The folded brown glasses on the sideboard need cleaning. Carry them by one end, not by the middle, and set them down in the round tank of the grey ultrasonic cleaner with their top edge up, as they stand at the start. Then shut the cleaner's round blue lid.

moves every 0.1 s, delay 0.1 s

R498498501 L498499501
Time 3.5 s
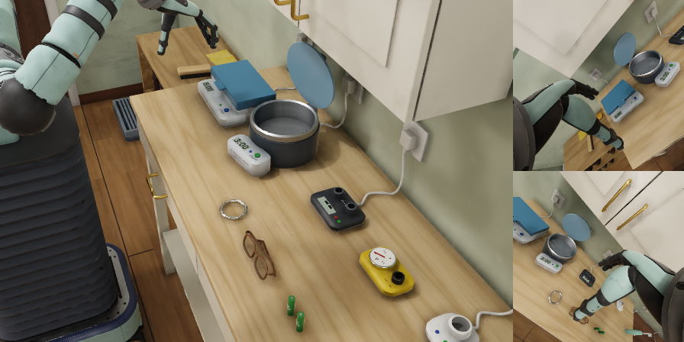C540 R471616480500600500592500539080t513490603i518589604m503590605e413612420 L435619567500600500408500461080t513510603i518411604m503411605e371574621

R501507498t500506501i500494501m500494500
R506522493499500501500t500511501i500489501m500488500
R510534489499500502500t500511501i500488501m500488500 L498498500
R512541486499500502500t500512500i500489500m500488500
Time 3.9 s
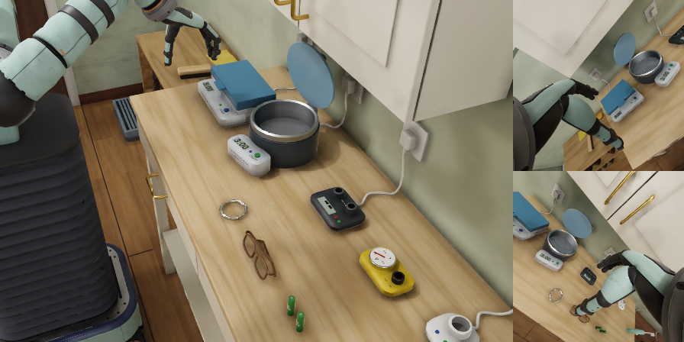C540 R474623478498600499592502539071t513497605i518580606m503582605e407607419 L436619567500600500408500461080t513510603i518411604m503411605e371574621

R514545484499500502500t500511500i500489500m500488500
R516547484499500502500t500512500i500489500m500488500
R516548484499500502500t500513500i500489500m500488500
R515548484499500502500t500501500i500499500m500499500
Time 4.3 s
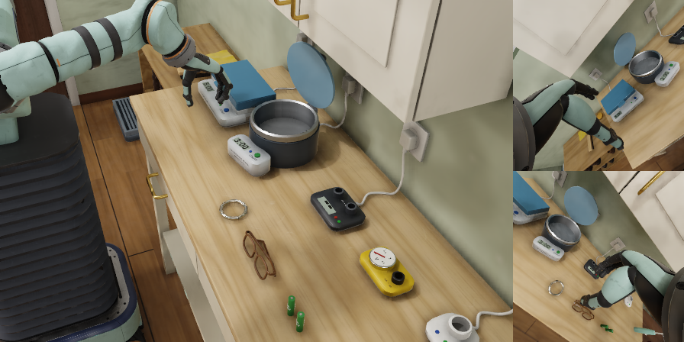C540 R480644471494600498592506539044t513510605i518567606m503567605e402602419 L435619567500600500408500461080t513510603i518411604m503411605e371574620

R514547485499500502500t501511498i500493499m500496499
R514546485499500502500t500501500i500496500m500497500
R514547485498500502500t500504500i500495500m500495500
R515548484498500502500t500505500i500496500m500498500
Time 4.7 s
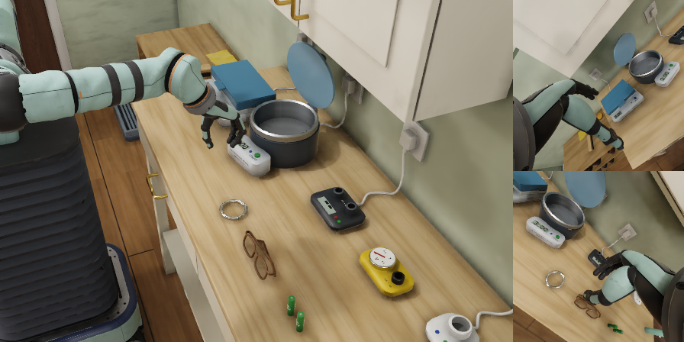C540 R487665464490599496592511539031t513518604i518561605m503562605e407609418 L435619567500600500408500461080t513510603i518411604m503411605e371574620

R515548484499500502500t502521494i500486496m500493498
R515547485499500502500t500503500i500497500m500498500
R515547485498500502500t499496501i500504501m500500501
R515546485498500502500i500508502m500502501
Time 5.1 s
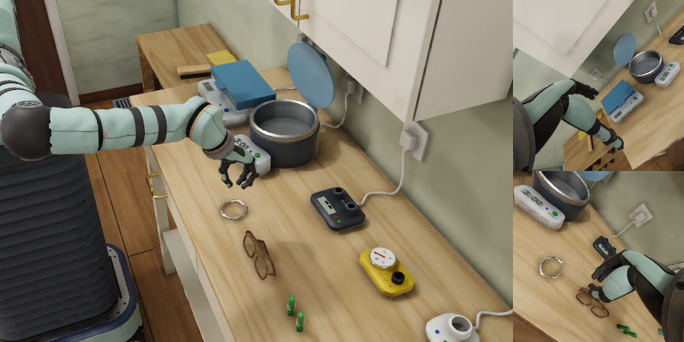C540 R494687457486599495591515539015t514528603i518553604m503558605e414622418 L435619567500600500408500461080t513510603i518411604m503411605e371574620

R513541486498500502500
R510533489499501501500
R506521494499501500500
hold
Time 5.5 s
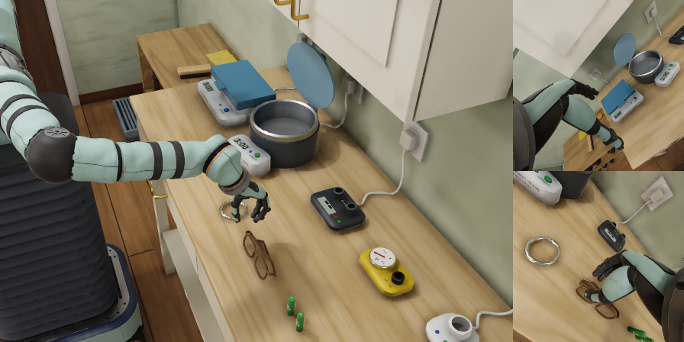C540 R500705451483598493590519538027t512520605i518559606m503559605e420636420 L435619567500600500408500461080t513510603i518411604m503411605e371574621

R499499500
hold
R499498501500500500500
hold
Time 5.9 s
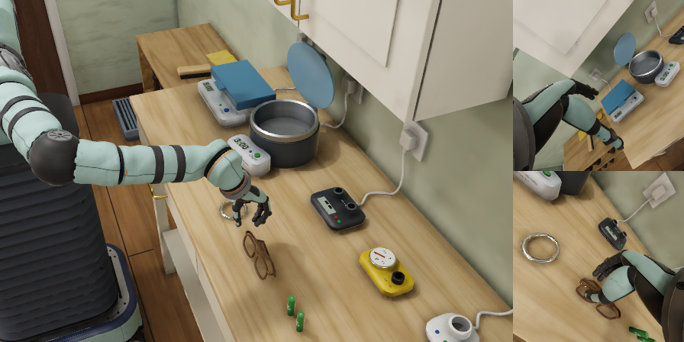C540 R500706451483598493591519538027t512520605i518560606m503559605e421637420 L435619567500600500408500461080t513510603i518411604m503411605e371574621

R499500500
R500508499
R500516498
R500519499500500500500
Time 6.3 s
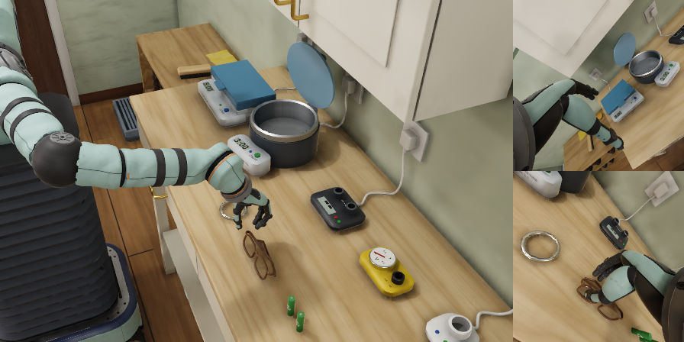C540 R501709450483598493590519538027t512520605i518560606m503559605e421639421 L435619567500600500408500461080t513510603i518411604m503411605e371574620

R499518500
R499516500
R499513500
R498506501
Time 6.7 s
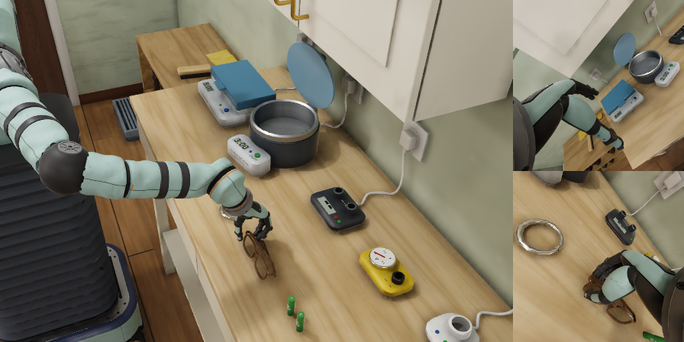C540 R501717450482598493590519538027t512520605i518560606m503559605e422644422 L435619567500600500408500461080t513510603i518411604m503411605e371574620

R498500501
hold
hold
hold
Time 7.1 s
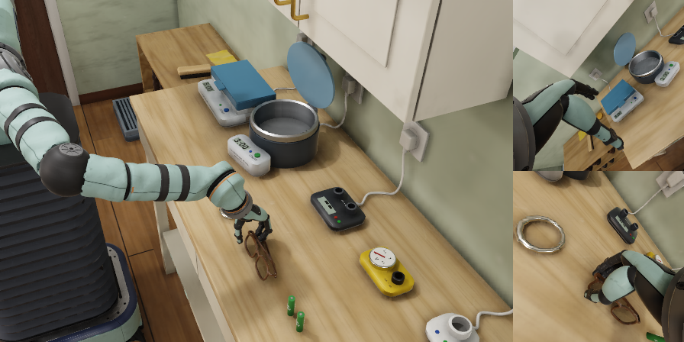C540 R501718450482598493590519538027t512520605i518560606m503559605e422645422 L435619567500600500408500461080t513510603i518411604m503411605e371574621

hold
R498497501
R498496501
hold
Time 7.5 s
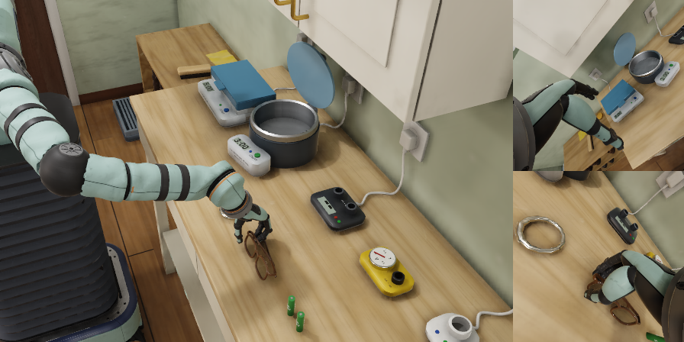C540 R501718450482598493590519538027t512520605i518560606m503559605e422645422 L435619567500600500408500461080t513510603i518411604m503411605e371574620

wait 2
Rt500506500i500494500m500496500
Rm500495500
Rt500506500i500494500m500495500
Rt500505500i500494500m500495500
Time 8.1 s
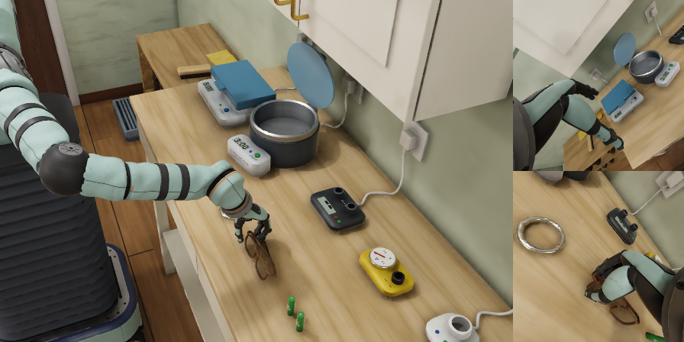C540 R501718450482598493590519538020t512523605i518556606m503556605e422645422 L435619567500600500408500461080t513510603i518411604m503411605e371574620

Rt500505500i500494500m500495500
Rt500505500i500493500m500495500
Rt500500499m500495500
Ri500499499m500495500
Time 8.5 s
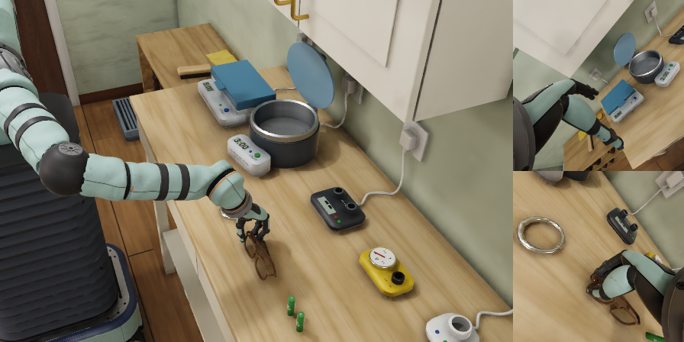C540 R501718450482598493590519538009t512528605i518550606m503551605e422645422 L435619567500600500408500461080t513510603i518411604m503411605e371574620

Rm500495500
Rm500495500
Rt501501500i500498500m500500499
Rt501506499i500494499m500500499
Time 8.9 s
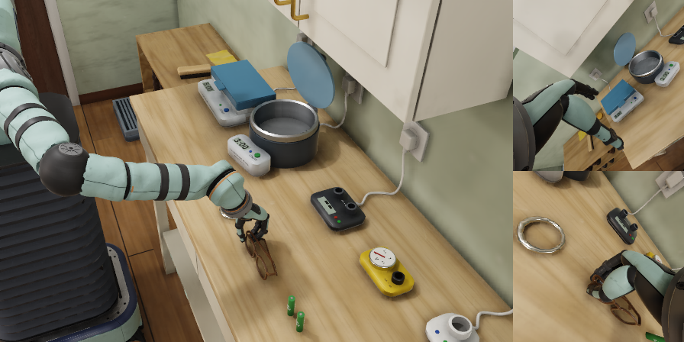C540 R501718450482598493590519538007t512527604i518548605m503545605e422645422 L435619567500600500408500461080t513510603i518411604m503411605e371574620

Rt500502501i500497500m500498500
Rt500499500m500500501
Rt500503499i499498499m500499500
Rt501509497i499495498m500499499
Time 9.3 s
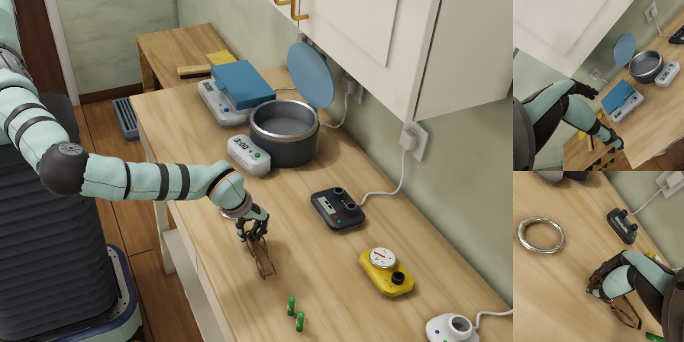C540 R501718450482598493590519538004t513528605i518546605m503544605e422645422 L435619567500600500408500461080t513510603i518411604m503411605e371574620

Rt501511496i499493497m500497498
Rt501510497i500494498
Rm500496498
hold
Rt501510497i499494498
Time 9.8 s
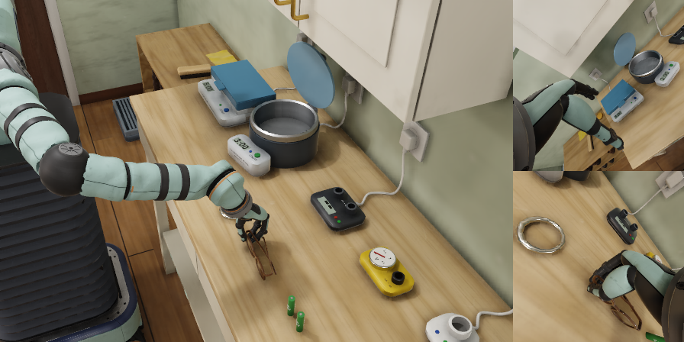C540 R501718450482598493590519538001t513530604i518544605m503543604e422645422 L435619567500600500408500461080t513510603i518411604m503411605e371574620

R498492501
R498479502
R499467506
R500461514500499500500
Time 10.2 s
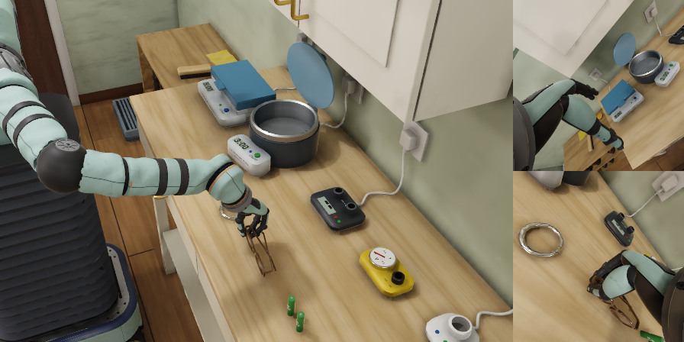C540 R501712451483598493590519538001t513530604i517544605m503543604e422643421 L435619567500600500408500461080t513510603i518411604m503411605e371574620

R502460525500498500500
R503464535501497500500
R504468541501497500500
R504469544500497499500 L499499501
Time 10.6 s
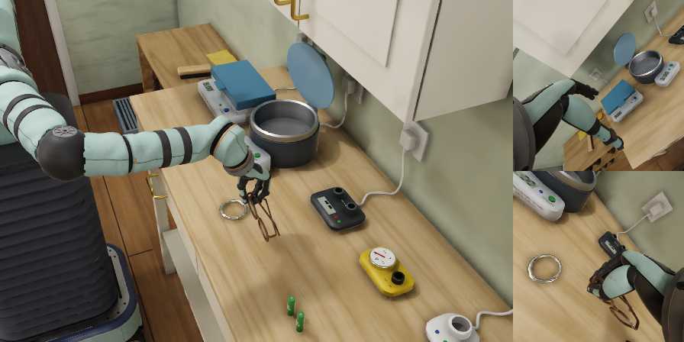C540 R502697463483598493589518541001t513530604i517544605m503543604e424637422 L435619567500600500408500461080t513510603i518411604m503411605e371574621

R504470545500496499500
R504473547501496499500
R504478549501497499500
R505484550501497499500t500510496m501498499e523505527
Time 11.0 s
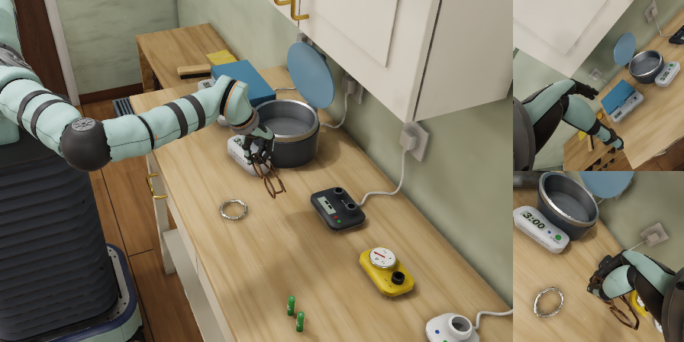C540 R504685483485599492587517546001t513530604i517544605m503543604e431637429 L435619567500600500408500461080t513510603i518411604m503411605e371574620

R505490551501496499500e525504531
R504495552500496499500e523507533
R505498553500497499500
R505498553501497499500
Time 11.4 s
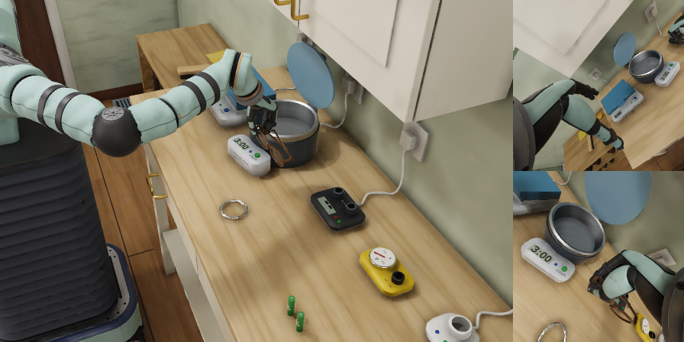C540 R507682505486599492585517551001t512530603i517543605m504544605e441640442 L435619567500600500408500461080t513510603i518411604m503411605e371574620

R504500552501497499500
R504499552501496498500
R504499552501496498500
R505500552500497499500
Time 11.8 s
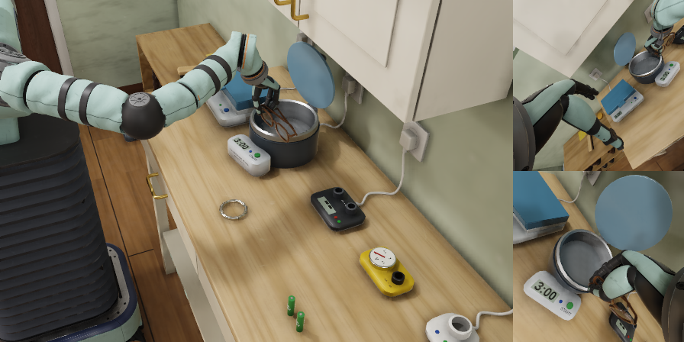C540 R510683528487599492582515555001t512530603i517543605m504544605e449642459 L435619567500600500408500461080t513510603i518411604m503411605e371573620

R504500549500497499500
R503499540
R502499528501498498500
R500499513
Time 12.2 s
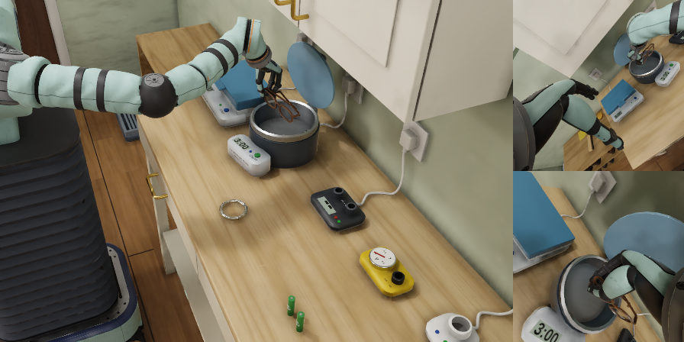C540 R512683547488599491580515558001t512530603i517543605m504544605e452643479 L436619567500600500408500461080t513510603i518411604m503411605e371573620

Rt501508498i500495498
Rt500506498i500497498
hold
Rt501507498i500497499
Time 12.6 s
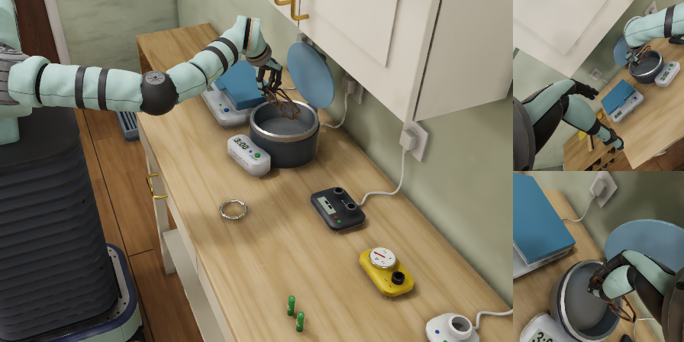C540 R512683549489599492579514559001t512529604i517543604m504544605e452643482 L435619567500600500408500461080t513510603i518411604m503411605e371573620

hold
hold
hold
R499512498498500503500
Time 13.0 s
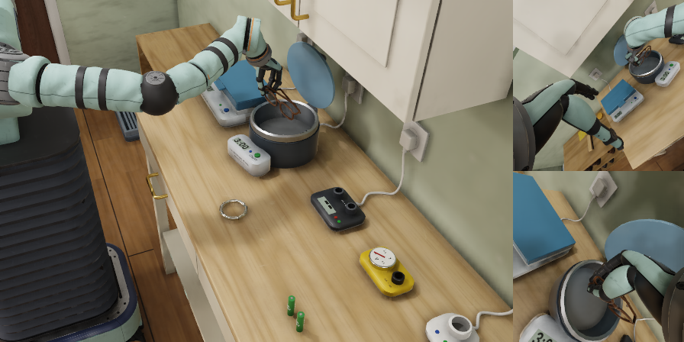C540 R512683549489599492579514559001t512529604i517543605m504544605e452643481 L435619567500600500408500461080t513510603i518411604m503411605e371573620

R499526498496500506500
R499532499494500507500
R500533501494500507500t501509497i500496498
R499529501495500505500t501510497i500495498
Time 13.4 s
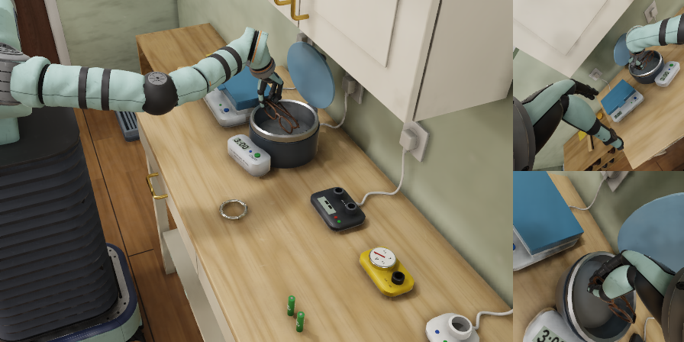C540 R512695548480597486578525558001t512529604i517543605m504544605e452647487 L435619567500600500408500461080t513510603i518411604m503411605e371573620

R498521500496500503500t501511497m500497499
R498514500498500502500
R499509500m500496498
R498504500
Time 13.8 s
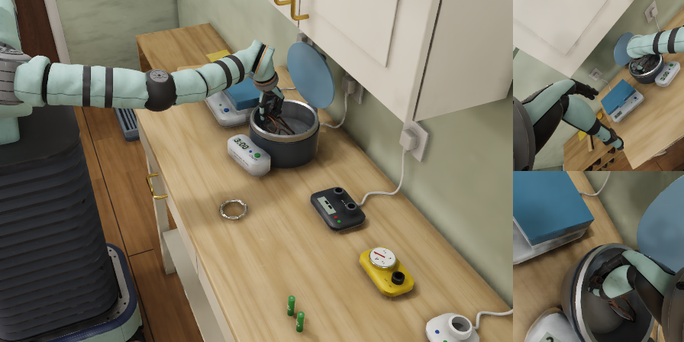C540 R512705549475595481576532557001t512530604i518544605m504544605e450650495 L435619567500600500408500461080t513510603i518411604m503411605e371573620

R498500499
hold
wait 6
Rt501505498i500497499m500498499
Rt499500500i500499500m500499500
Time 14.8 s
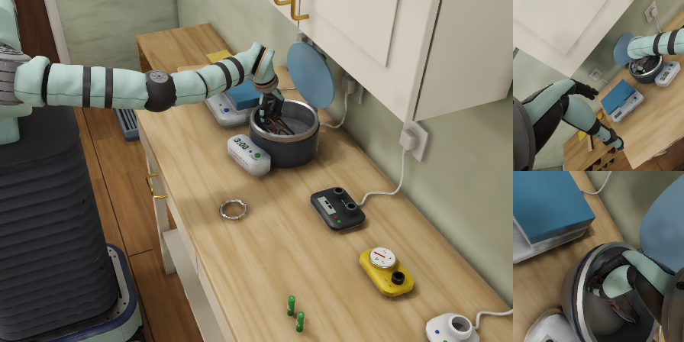C540 R512706548475595481576531557001t512530604i518544605m504544605e450651495 L435619567500600500408500461080t513510603i518411604m503411605e371573620

Rt500499500i500501500m500501500
Rt500499500i500502500m500502500
Rt500498500i500503500m500503500
Rt500498500i500503500m500504500
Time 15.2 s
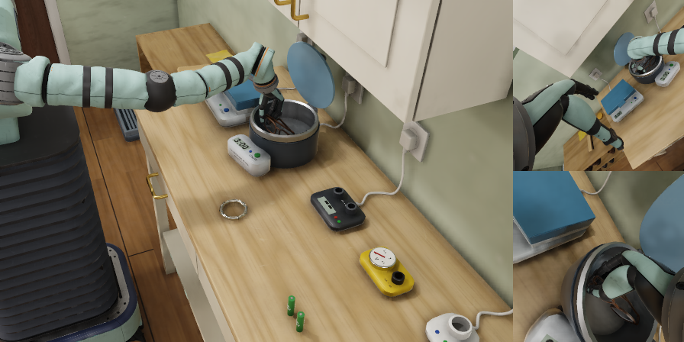C540 R512706548475595481576531557004t512528604i518545605m504545605e450651495 L435619567500600500408500461080t513510603i518411604m503411605e371573620

Rt500492500i500510500m500512500
Rt500494500i500510500
hold
hold
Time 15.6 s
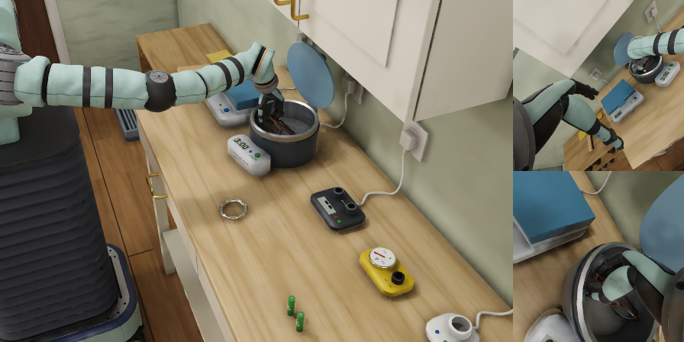C540 R512706548475595481576531557020t512522604i518554605m504556605e450651495 L435619567500600500408500461080t513510603i518411604m503411605e371573620

hold
hold
R499498501502500498500
R502497503505501494500
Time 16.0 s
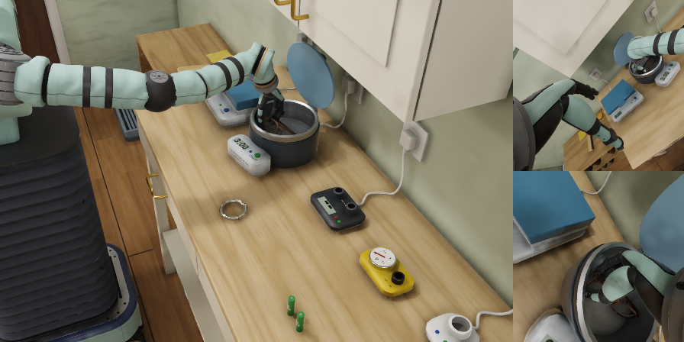C540 R512706549475595482576531557023t512521604i518557605m504557605e450651495 L435619567500600500408500461080t513510603i518411604m503411605e371573620

R504495504506501493500
R503492503505500494500
R502483500504500495500
R501471497503500495500
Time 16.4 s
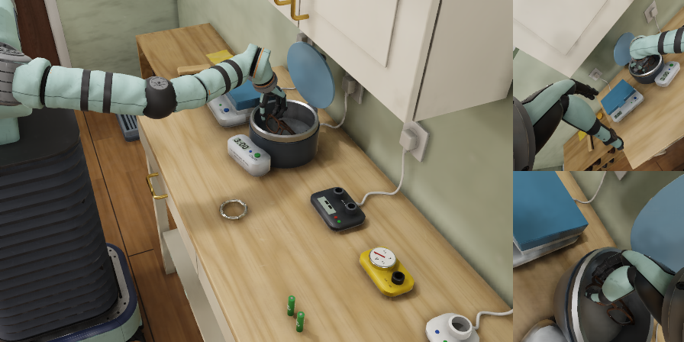C540 R515703550484598489579519558023t512521604i518557605m504557605e450652491 L435619567500600500408500461080t513510603i518411604m503411605e371573620

R502463492504500494500
R502461489506500492500e503486473
R501469490505500493500
R499484495
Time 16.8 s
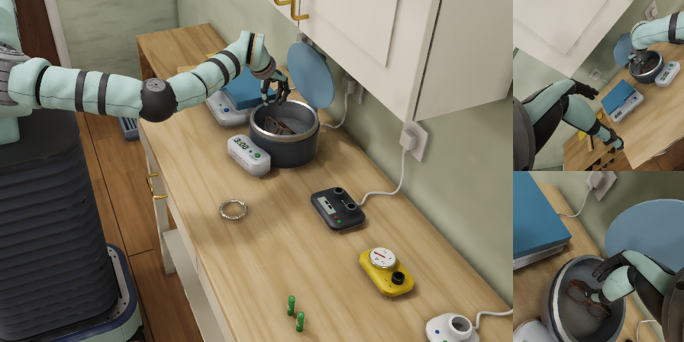C540 R516689547495600496580507559023t512521604i518557605m504557605e452647480 L435619567500600500408500461080t513510603i518411604m503411605e371573620

R499495499
hold
hold
hold
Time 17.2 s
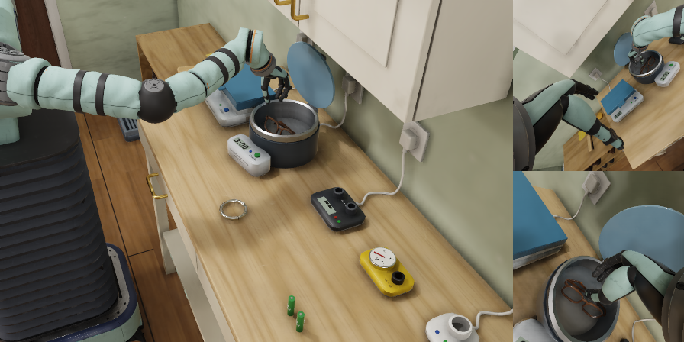C540 R517687546495600497581505559023t512521604i518557605m504557605e452646478 L436619567500600500408500461080t513510603i518411604m503411605e371573620

R500488497505500493500t500497500i500504500m500503500
R502478494509500487500t500491500i500510500m500509500
R502475493510500486500t501487500i500513500m500513500
R502475493510500486500
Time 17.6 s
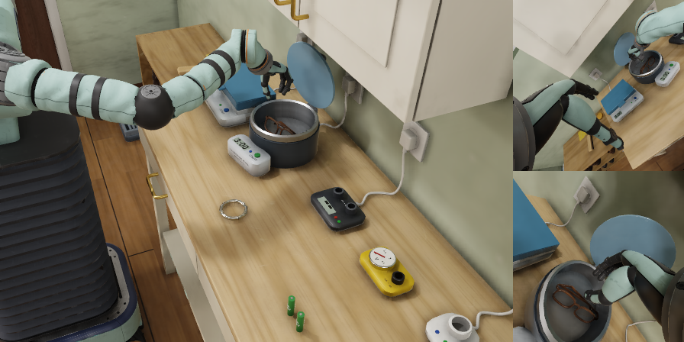C540 R518681545508600506580490559033t512516604i518563605m504563605e451646472 L435619567500600500408500461080t513510603i518411604m503411605e371573620

R502475493511500485500
R502476494511500485500
R503476495511500486500t500499500
R503476496510500486500
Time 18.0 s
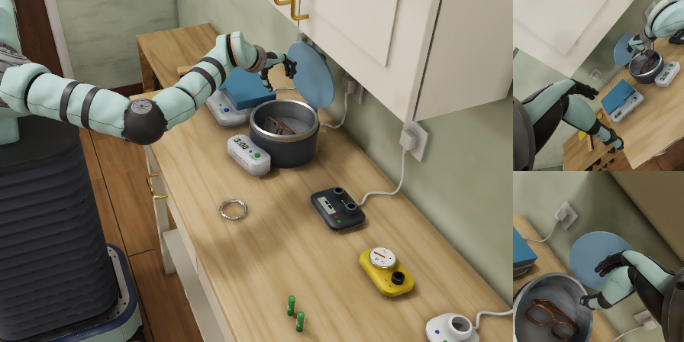C540 R520670543529593521575464555049t513508604i518570605m504571605e448647461 L435619567500600500408500461080t513510603i518411604m503411605e371573620

R504476497510500486500
R505476500510500486500
R509473504510500486500
R514471509510500486500
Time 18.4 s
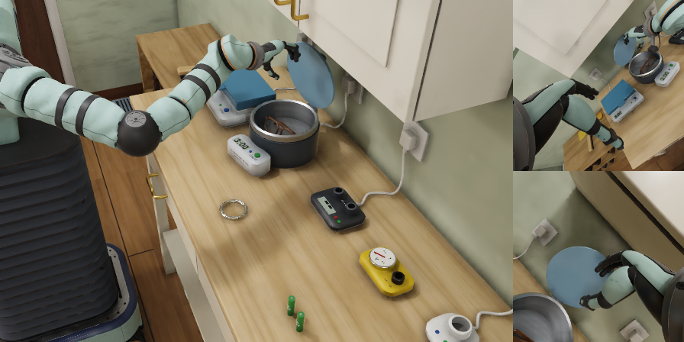C540 R524660542547581535565441548050t513508604i518570605m504571605e446650456 L435619567500600500408500461080t513510603i518411604m503411605e371573620

R521478516507500490500
R524488520504500494500
R518504516
R508518507
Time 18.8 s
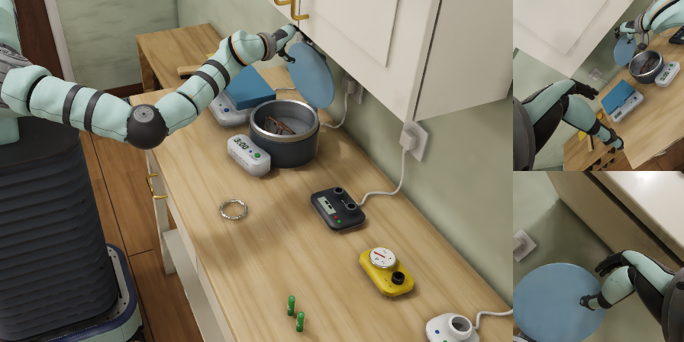C540 R533652549556571542557430542050t513508604i518570605m504571605e448652464 L435619567500600500408500461080t513510603i518411604m503411605e371573620

R494523496498501502500
R481523487496501504500
R475524483497500504500
R474527482498500504500
